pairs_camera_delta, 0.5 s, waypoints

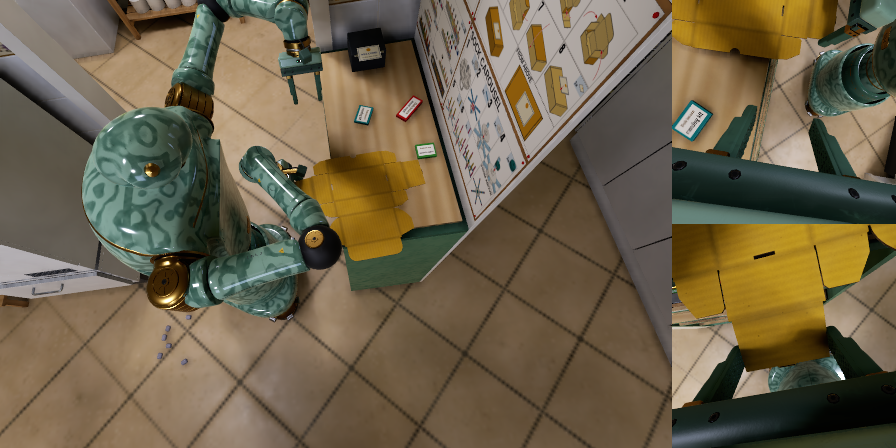R -106 -95 983, 44 26 86, 19 91 -37, 88. L -82 -363 920, 12 71 70, -99 14 4, 59. Base. Camera 911, -7 -35 -93

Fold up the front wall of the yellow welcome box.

R: position x=+7 y=+26 z=-10 rotation rx=-1.1 ry=-7.3 rz=-18.7 grip=-10 | L: position x=+0 y=+1 z=+0 | base forward=+0 left=+0 turn_left=+0.0
